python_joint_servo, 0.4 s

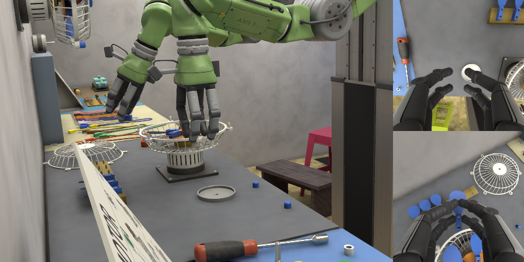R joints -28 6 41 57 124 103 -68, 610 -34 171, 45 -22 -87, -46 -89 -1, 0, tips 18 -6 146, 18 7 146, -18 12 146, -18 -12 146. L joints 7 -12 60 59 129 135 -147, 495 249 159, 0 0 -100, 1 -100 0, 21, tips 19 19 146, 18 -19 146, -18 -18 147, -18 19 146. Torso joints 844. Base. Camera 753 1069 355, -29 -93 -22, -95 31 -7
right.servo_j([-0.485, 0.104, 0.711, 0.991, 2.161, 1.794, -1.194])
right.gripper.move(0.000)
right.move_thumb(0.018, -0.006, 0.146)
right.move_index(0.018, 0.007, 0.146)
right.move_middle(-0.018, 0.012, 0.146)
right.move_ring(-0.018, -0.012, 0.146)
left.servo_j([0.123, -0.213, 1.049, 1.024, 2.259, 2.363, -2.564])
left.gripper.move(0.021)
left.move_thumb(0.019, 0.019, 0.146)
left.move_index(0.018, -0.019, 0.146)
left.move_middle(-0.018, -0.018, 0.147)
left.move_ring(-0.018, 0.019, 0.146)
torso.move(0.844)
base.move(0.000, 0.000, 0.000)

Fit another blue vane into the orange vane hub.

right.servo_j([-0.598, 0.067, 0.788, 0.936, 1.784, 2.262, -0.860])
right.move_thumb(0.018, -0.004, 0.145)
right.move_index(0.018, 0.005, 0.144)
right.move_middle(-0.018, 0.007, 0.144)
right.move_ring(-0.018, -0.007, 0.144)
left.gripper.move(0.022)
left.move_index(0.018, -0.019, 0.147)
left.move_middle(-0.018, -0.019, 0.147)
left.move_ring(-0.018, 0.019, 0.147)
